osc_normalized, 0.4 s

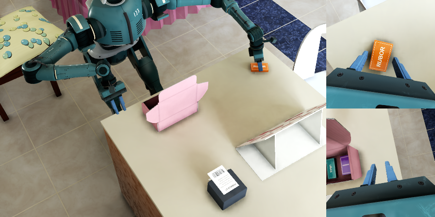R 453 -233 139, 50 1 -87, 1 -100 0, 26. L 511 553 35, 14 20 -97, 82 -58 0, 70. Base. Camera 1536 -602 1536, -55 30 -78, 53 85 -5

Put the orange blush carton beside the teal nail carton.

[0.000, 0.000, 0.000, 0.000, 0.000, 0.000, 0.52, 0.002, 0.002, -0.088, 0.000, 0.000, 0.000, -0.28, 0.000, 0.000, 0.000]
